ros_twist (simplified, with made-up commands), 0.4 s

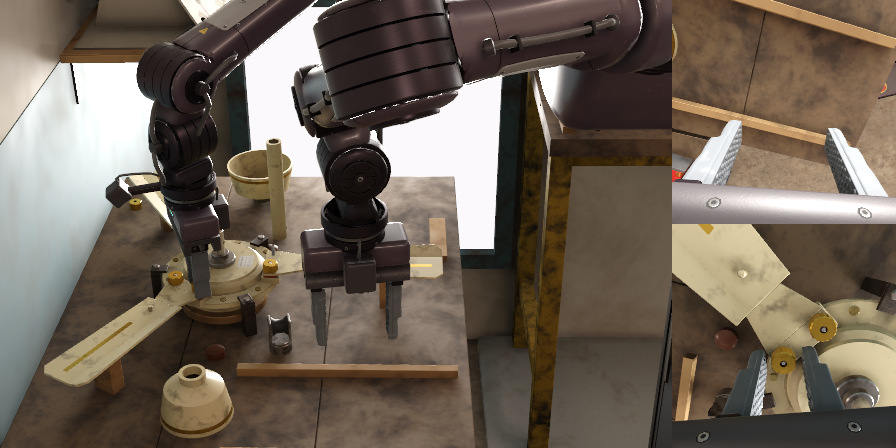R 560 -24 77, 0 0 -100, 37 -93 0, 29. L 346 170 142, 0 -1 -100, -98 -18 0, 67. Base. Camera 290 1168 861, 6 -86 -50, -100 -6 -3

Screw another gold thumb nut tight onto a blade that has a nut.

right_twist: {linear: {x: 0.000, y: 0.000, z: 0.000}, angular: {x: 0.00, y: 0.01, z: 1.95}}
right_gripper: {position: 0.029}
left_twist: {linear: {x: 0.000, y: 0.000, z: 0.000}, angular: {x: 0.00, y: 0.00, z: 0.00}}
left_gripper: {position: 0.067}
cmd_vel: {linear: {x: 0.000, y: 0.000}, angular: {z: 0.000}}
